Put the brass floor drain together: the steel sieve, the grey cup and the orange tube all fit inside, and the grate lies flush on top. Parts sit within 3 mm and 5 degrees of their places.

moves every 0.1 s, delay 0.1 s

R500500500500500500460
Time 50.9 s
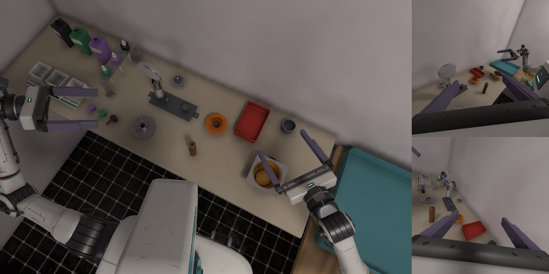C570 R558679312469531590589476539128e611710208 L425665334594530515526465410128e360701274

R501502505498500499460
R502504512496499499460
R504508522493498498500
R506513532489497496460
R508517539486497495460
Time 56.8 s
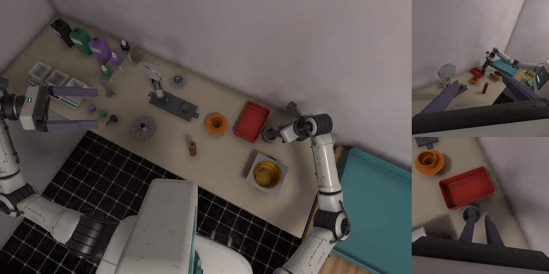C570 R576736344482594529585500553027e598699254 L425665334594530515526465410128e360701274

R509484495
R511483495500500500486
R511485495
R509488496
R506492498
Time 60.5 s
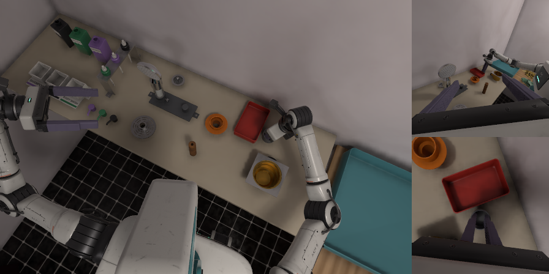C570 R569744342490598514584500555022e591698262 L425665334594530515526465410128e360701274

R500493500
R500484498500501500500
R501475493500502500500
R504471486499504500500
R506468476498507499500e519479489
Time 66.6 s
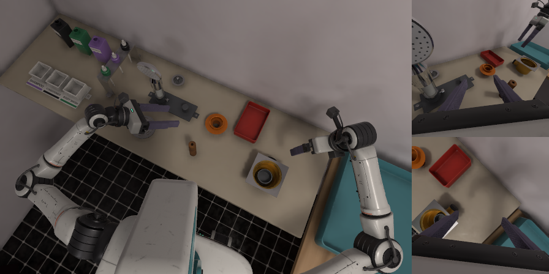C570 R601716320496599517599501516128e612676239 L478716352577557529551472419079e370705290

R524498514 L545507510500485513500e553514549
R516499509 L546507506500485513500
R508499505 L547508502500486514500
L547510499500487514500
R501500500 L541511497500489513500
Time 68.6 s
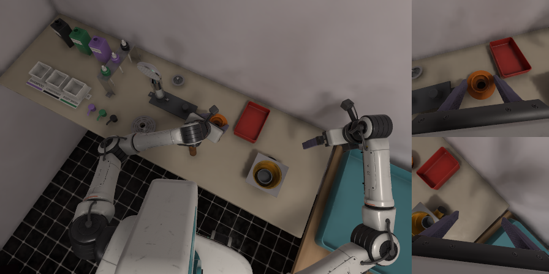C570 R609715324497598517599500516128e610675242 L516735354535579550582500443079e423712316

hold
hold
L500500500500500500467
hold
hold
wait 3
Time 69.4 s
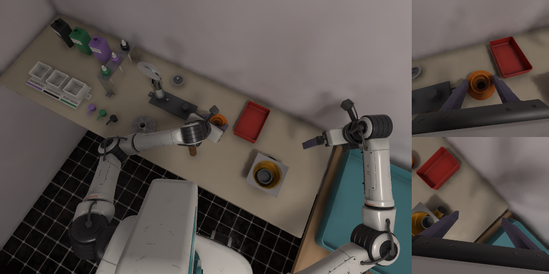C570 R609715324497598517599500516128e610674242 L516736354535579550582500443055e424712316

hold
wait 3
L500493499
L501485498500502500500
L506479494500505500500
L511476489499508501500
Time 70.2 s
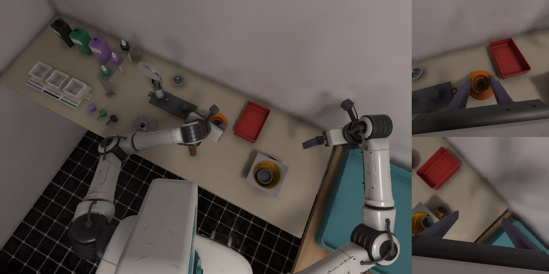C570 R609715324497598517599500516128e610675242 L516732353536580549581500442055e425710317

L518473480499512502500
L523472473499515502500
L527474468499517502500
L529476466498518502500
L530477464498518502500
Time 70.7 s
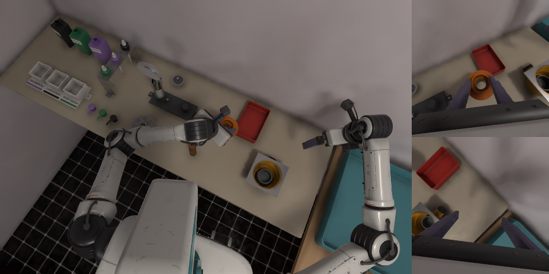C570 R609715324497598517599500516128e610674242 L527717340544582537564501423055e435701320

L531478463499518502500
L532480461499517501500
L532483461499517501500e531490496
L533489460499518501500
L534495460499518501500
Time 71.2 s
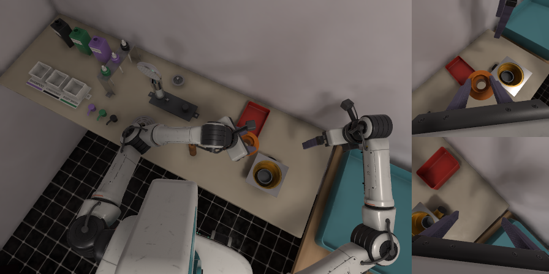C570 R609715324497598517599500516128e610674242 L544707319551584520535501406055e452694319

L533503461499517502500
L531509464499516502500
L526515471499514501500
L518520479499511501500
L509525489499507500500
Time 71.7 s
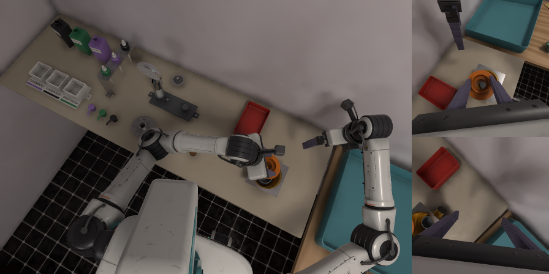C570 R609715324497598517599500516128e610674242 L560711300551586503506500400055e464693314

L503527497e497519496
L500522500
L499515500
L499509500
L500506501
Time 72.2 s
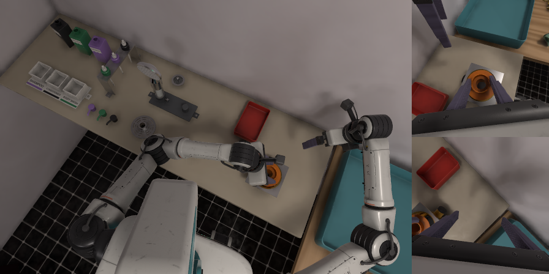C570 R609715324497598517599500516128e610675242 L561722298551586500502499400055e463700313

hold
hold
hold
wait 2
L500503500
L500506500
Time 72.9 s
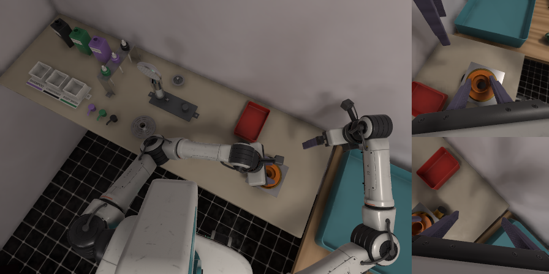C570 R609715324497598517599500516128e610675242 L561723298551586500502499400055e462701313

L500508500
L501508500
L501507500
L501507500
L500506500500500497500
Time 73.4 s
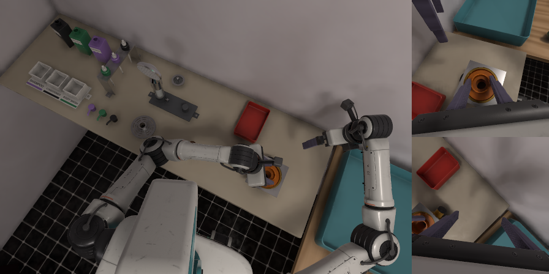C570 R609715324497598517599500516128e610675242 L562728298551586500502499400055e461703312

L499506500500500495500
L499505500500500494500
L499504500501500493500
L499505500500500495500
L500504500500500497500
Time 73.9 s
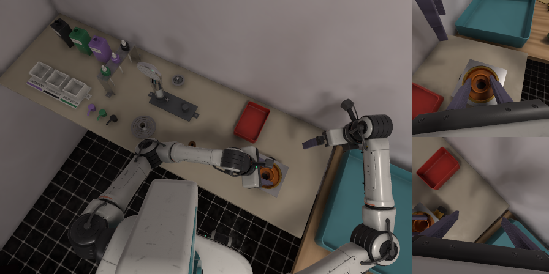C570 R609715324497598517599500516128e610675242 L561731298560580501502500400055e455709312

L500504500
L500504500
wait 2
L500500500500500500510
L500499500500500500506
hold
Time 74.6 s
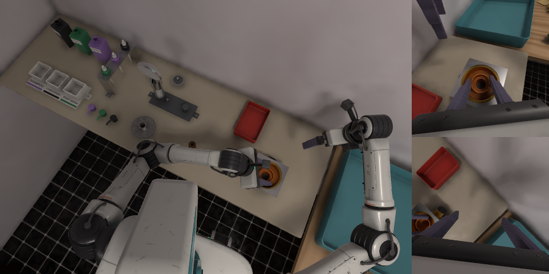C570 R609715324497598517599500516128e610675242 L561732298561580501502500400055e454710312

hold
hold
hold
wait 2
L500492500
L500483501
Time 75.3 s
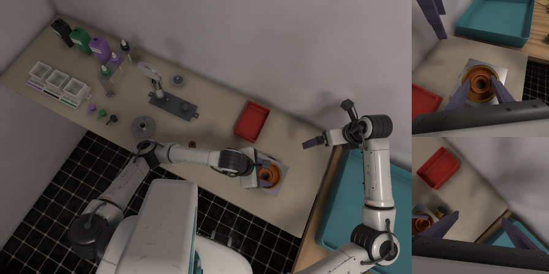C570 R609715324497598517599500516128e610675242 L561731298561580501502500400061e454710312

L499477504500497501500
L498476510500493502475
L495475522500489505500
L492476533500487507500
L490478541500485509500
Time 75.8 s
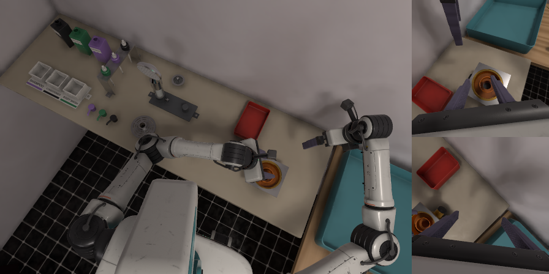C570 R609715324497598517599500516128e610675242 L559718307554583509516500401053e459699315

L488481547499484510500e510473503
L488484548498484509500
L487487549498484508500
L486489549498483508500
L486491548498482507500
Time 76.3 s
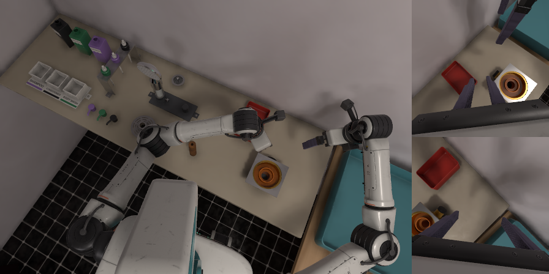C570 R609715324497598517599500516128e610674242 L553709333535592519545502411036e464684316

L486494547498482505500
L486497546499482503500
L485500543500482502500
L485503541501481501500
L484505539501481500500
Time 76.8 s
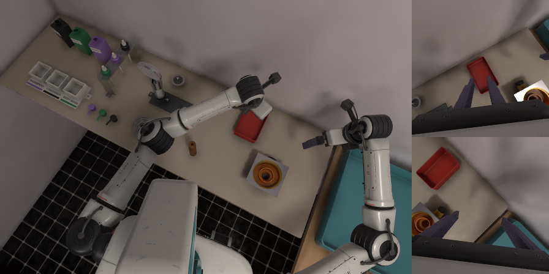C570 R609715324497598517599500516128e610674242 L545708357521594526573503431036e467674315

L483506537502482499500
L480507535503482498500
L479508533504482498500
L476510531505482498500
L475510529505482498500
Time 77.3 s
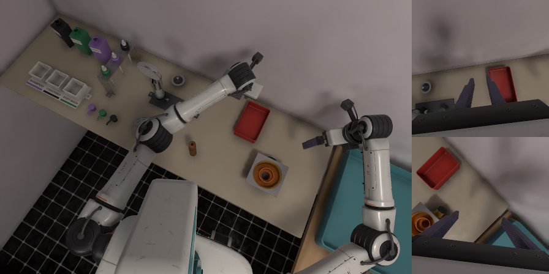C570 R609715324497598517599500516128e610674242 L535713376513592537592503460036e464674316

Re500500501 L471511528505482498500e486513506
L468511526506483498500
L464510524507483499500
L460510523508483499500
L457510522509483499500
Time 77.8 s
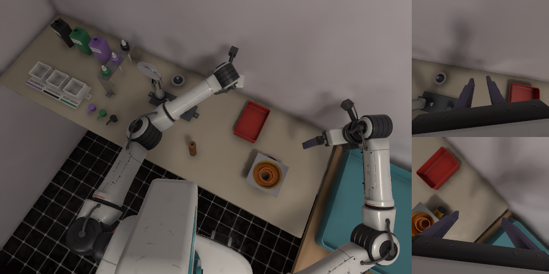C570 R609715324497598517599500516128e610675242 L519718389503587549599503489036e456680320

L454510521509483500500e469509507
L451511519508484501500e468505506
L449511518508484501500e468502505
L448512517508484501500e470505503
L451512515508485501500e474504502
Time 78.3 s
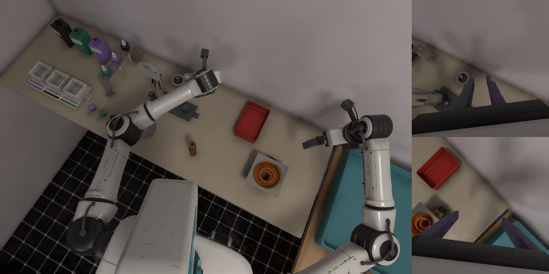C570 R609715324497598517599500516128e610674242 L493723401486578561598501521036e439685324

L459513512506488501500e479501501
L468511509505490501500e486502500
L479509506503493501500e494503500
L488508504502495501500
L493506503501497501500
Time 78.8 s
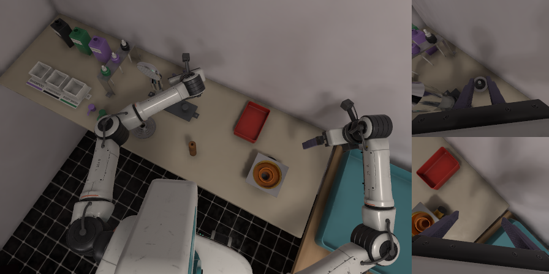C570 R609716324497598517599500516128e610675242 L475730406473572564592500539036e429687324

L497505501500498500500
L499503501500499500500
hold
hold
L500500499
hold
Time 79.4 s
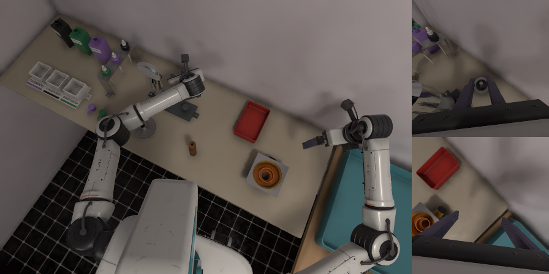C570 R609715324497598517599500516128e610675242 L474731407471571564591500541036e429688324

L499501500
L498508502
L497515503
L497518504
L498517504
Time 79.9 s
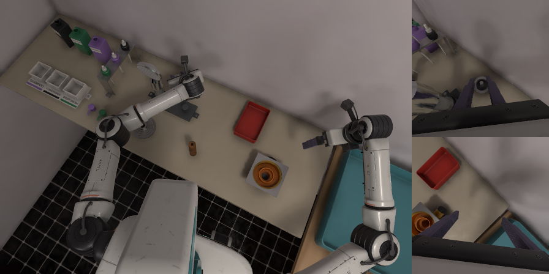C570 R609715324497598517599500516128e610675242 L473736408471571564591500541036e429690324

L499513503
L500509502e501500500
L500504501e501497501
hold
hold
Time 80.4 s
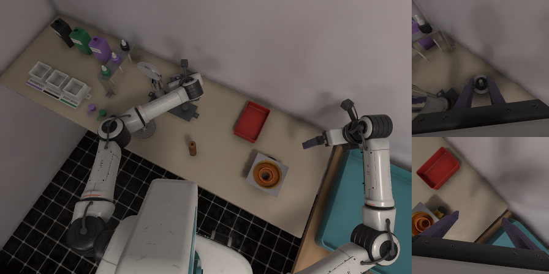C570 R609715324497598517599500516128e610674242 L472741409471571564591500541036e430691323

L500500500500500500471
hold
hold
L500500500
hold
hold
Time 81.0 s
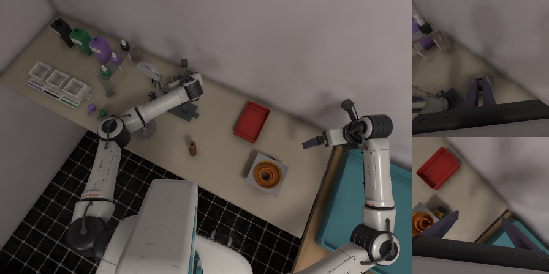C570 R609715324497598517599500516128e610674242 L472741409471571564591500541011e430691323

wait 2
L501493500500501500500
L503487499500503500500
L511485495500507500500
L520486491501510500500
L531487485501514500500
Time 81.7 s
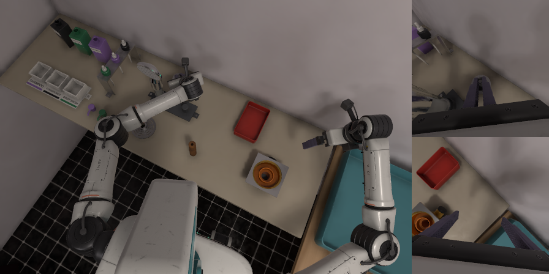C570 R609715324497598517599500516128e610674242 L476736407476571566594500534011e428689324

L540489479501517501500
L545491476501518501500
L548492474501518500500
L548493472501518500500
L548494470501518500500
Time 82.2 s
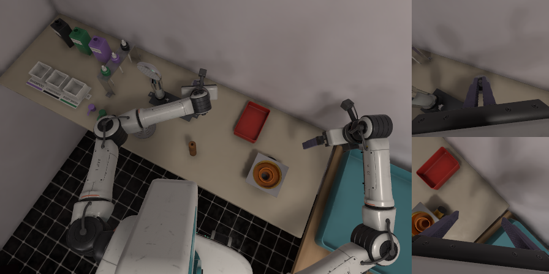C570 R609715324497598517599500516128e610674242 L498730395497569572600500503011e428688324

L547494469501518500500
L545493467501518499500
L542492465501518499500
L539490463500518500500
L535487461500519500500e503492501
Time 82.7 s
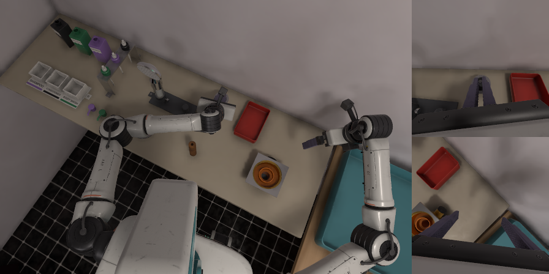C570 R609715324497598517599500516128e610674242 L524726374524568569594501466011e433688324

L531485459500519500500
L525483457499518500500
L522483454498518500500
L519483451498518501500
L518485450499519501500
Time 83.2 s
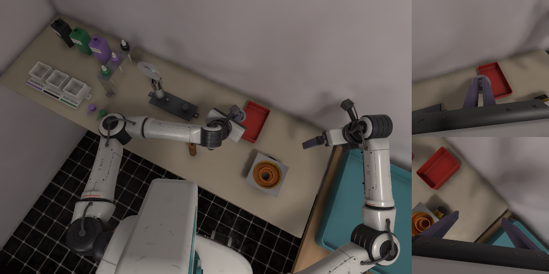C570 R609715324497598517599500516128e610674242 L536718352544569558579500439011e433684324

L518488449499519501500
L520491449498518501500
L523495448499518501500
L525498449499518501500e516496499
L525501451499518501500
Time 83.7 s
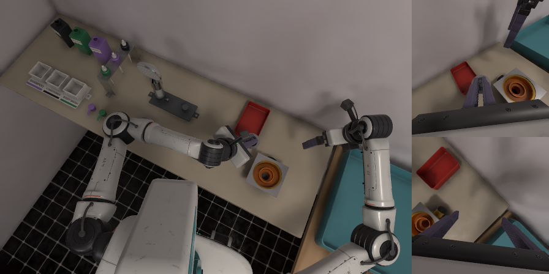C570 R609716324497598517599500516128e610674242 L548713321561571536551501414011e439681324

L525503453499518500500
L523506459499516500500
L520508466500514500500
L516509474500512500500
L511510482500510500500
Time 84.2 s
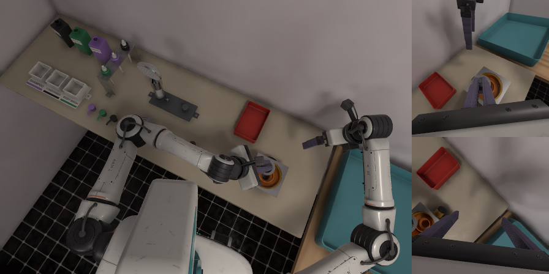C570 R609715324497598517599500516128e610675242 L559716300568571518525501403011e448683322

L506511490500506500500
L501511497
L500509500
L500506501
L500503500
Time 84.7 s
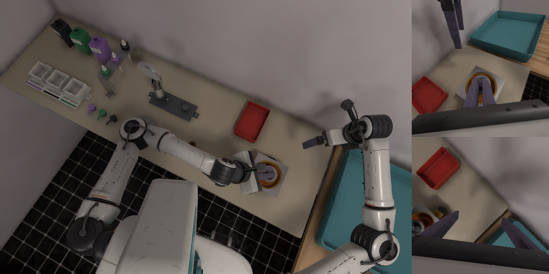C570 R609715324497598517599500516128e610675242 L561721298569571514519501402011e449686322

hold
hold
hold
L499505501
L498509502
L499509502
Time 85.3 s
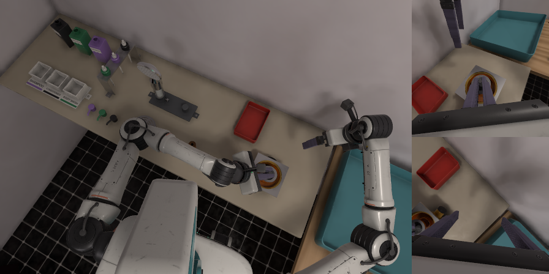C570 R609715324497598517599500516128e610675242 L561723298569571514520501402011e448688322

L500507501
L500508500
L500509500
L500507500
L500505500
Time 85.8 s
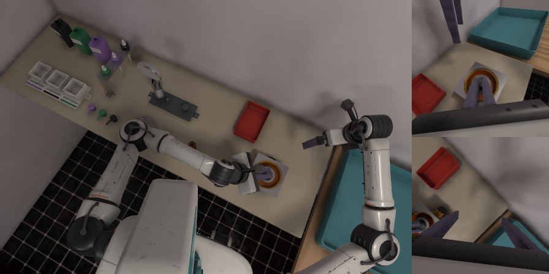C570 R609715324497598517599500516128e610675242 L560727298569571514520501402011e447690321

hold
hold
hold
L500500500500501500517
hold
L500499500
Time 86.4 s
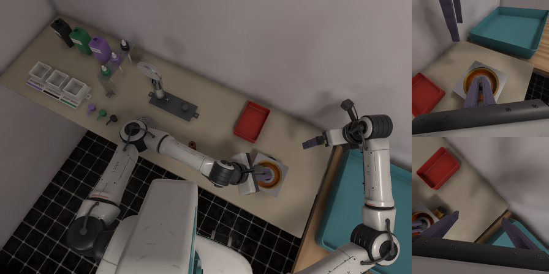C570 R609715324497598517599500516128e610675242 L560728298569571514519501402013e447691321

hold
hold
hold
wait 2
L500492500
L499483500500500500526
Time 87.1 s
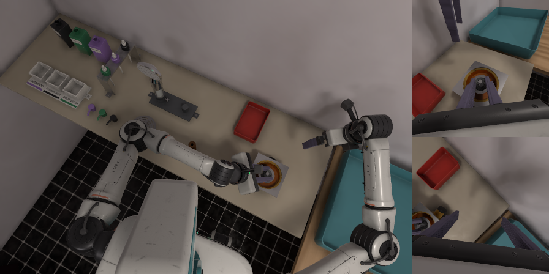C570 R609715324497598517599500516128e610675242 L560728298569571514519500402028e447691321

L491477504500498500500
L481477508499495501500e488483505
L468480514499493501500
L457485518499492502500
L450489521499492502500
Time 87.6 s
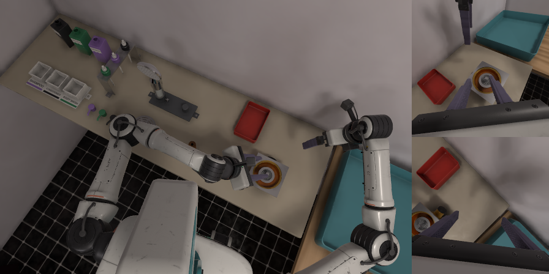C570 R609716324497598517599501516128e610675242 L550716303567572518526500404054e441684323

L449492521499492502500
L449493522499493502500
L449494522499493502500e451493494
L448494522499493503500e451493491
L448493522499493503500e451491487
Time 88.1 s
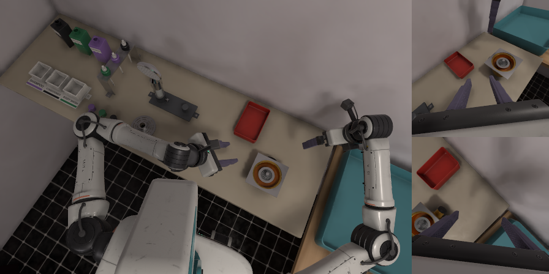C570 R609715324497598517599500516128e610674242 L520711316561575527541499409054e410680323

L448494522498493503500
L449494522498493503500
L449498522498493503500
L449502522499493502500
L448507521499493502500
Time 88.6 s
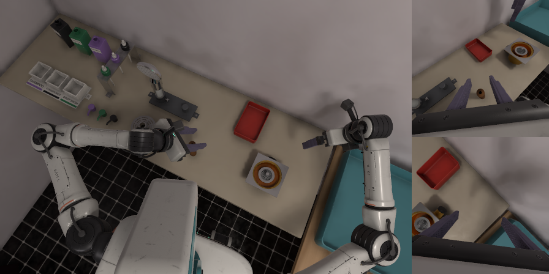C570 R609715324497598517599501516128e610674242 L495709327555578531551499414054e389678314

L448510520499492502500
L450513520500492502500
L451516520500493501500
L451518520499492501500
L451520519499492501500
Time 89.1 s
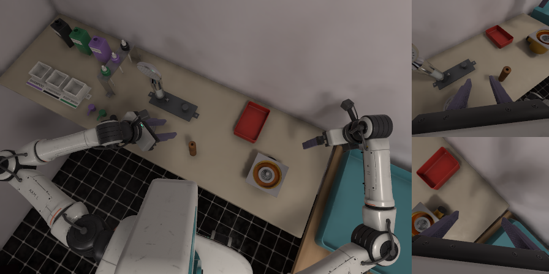C570 R609715324497598517599501516128e610674242 L467716339548579538563499422054e366678294

L452522519500492501500
L453523519500492501500
L459523517500493501500
L468522513500494501500
L478518510500495501500
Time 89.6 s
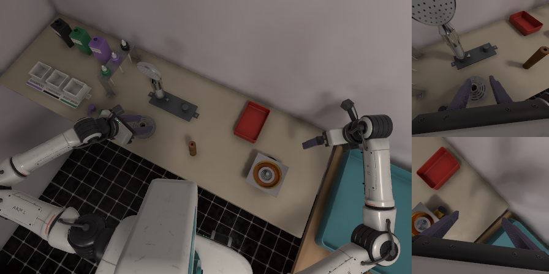C570 R609715324497598517599500516128e610674242 L442729350541580544574499432054e355673274

L487514507500497501500e499502498
L494510504500498501500e500503500
L498507502e499503502
hold
hold
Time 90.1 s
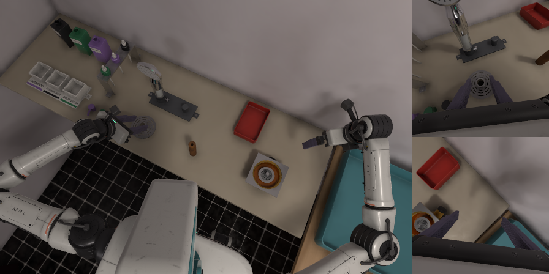C570 R609715324497598517599500516128e610674242 L438734352539580545576500435054e355674273

L500500500
hold
L500501500
L500508502
L501515503
L502518504
L502517503
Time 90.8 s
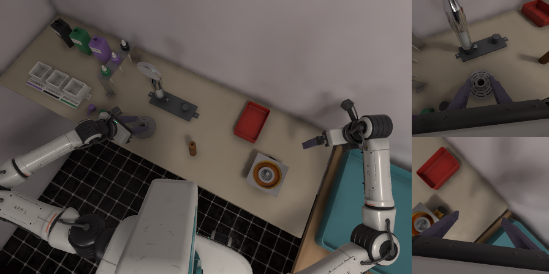C570 R609715324497598517599500516128e610675242 L439738353539581545576500435054e355674274

L502513502
L502508502
L501504501
hold
hold
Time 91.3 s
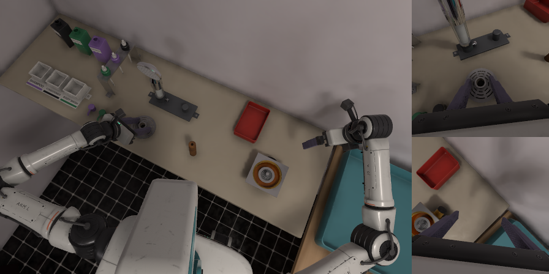C570 R609715324497598517599500516128e610675242 L439744354539581545576500435054e356676276

L500500500500500500467
hold
hold
hold
hold
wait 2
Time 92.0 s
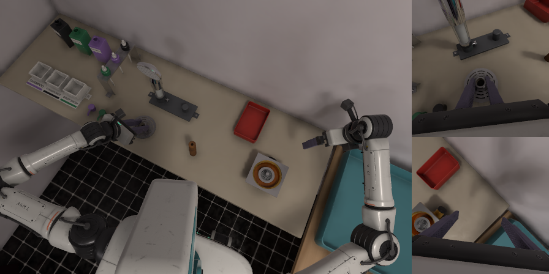C570 R609715324497598517599500516128e610675242 L439744354539581545576500435031e356676276

hold
L501492500
L502484499500502500500
L508475497500504500500
L516469493501506500500
L526464489501508499500
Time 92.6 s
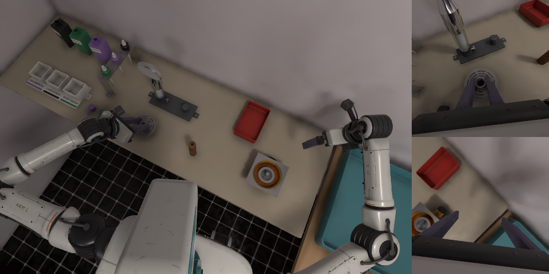C570 R609715324497598517599500516128e610675242 L443734352541581543572500431031e356675277

L533463486501510499500
L538465484501511499500
L541468483501510499500
L543471482501510498500
L545474482501510498500e519501532
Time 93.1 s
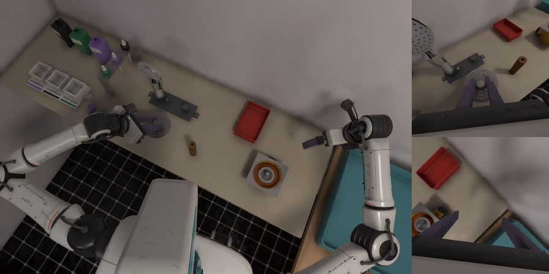C570 R609715324497598517599500516128e610674242 L463716343550579536558500419031e363678289

L546477481501509498500
L547481480501509498500
L548486479501509498500
L549489479500509499500
L549493479500509499500
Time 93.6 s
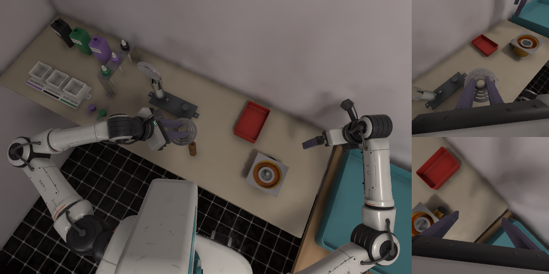C570 R609715324497598517599500516128e610674242 L489707331557578527543500410031e380678308

L550497479500509499500e540497529
L550500479501508499500
L549501479500508499500
L548504478500508499500
L548506479500508500500
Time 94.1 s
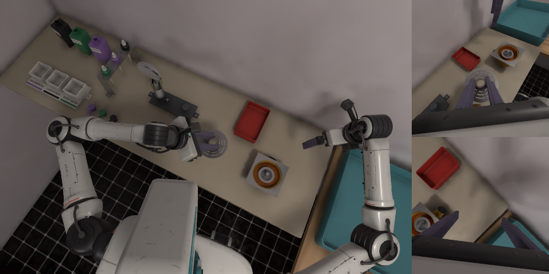C570 R609715324497598517599500516128e610674242 L516707319561577518529500404031e404678321

L548507478500507501500
L548508478500507501500
L548510479500508501500
L547510479499508501500
L546511479499508501500e546502498
